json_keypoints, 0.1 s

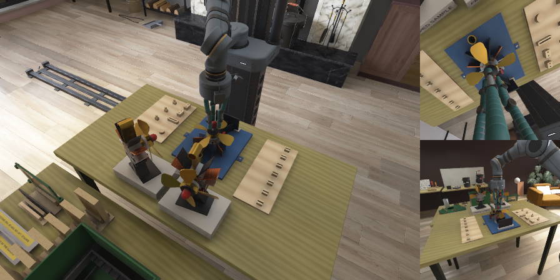R 599 202 129, 0 0 -100, 23 -97 0, 22. Base. Camera 1177 529 745, -59 -35 -73, -52 85 1
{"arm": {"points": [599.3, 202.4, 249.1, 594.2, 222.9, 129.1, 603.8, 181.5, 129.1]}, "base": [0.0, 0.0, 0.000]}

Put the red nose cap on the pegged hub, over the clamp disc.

{"arm": {"points": [600.7, 199.7, 240.5, 597.2, 213.8, 120.4, 604.1, 184.3, 120.5]}}
